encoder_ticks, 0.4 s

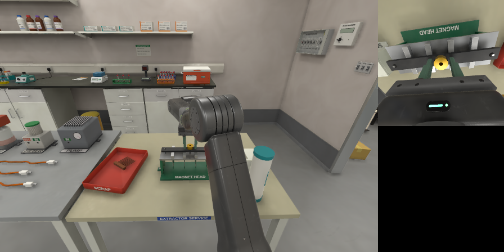R joints -58 46 51 0 83 -160, 444 497 153, 0 0 -100, -61 79 0, 43. Torso joints 428. Camera -98 61 625, 69 56 -46, 63 -77 0
1386,2567,2632,2049,2994,231,43,428

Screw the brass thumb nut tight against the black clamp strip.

1386,2566,2633,2049,2993,231,3,428
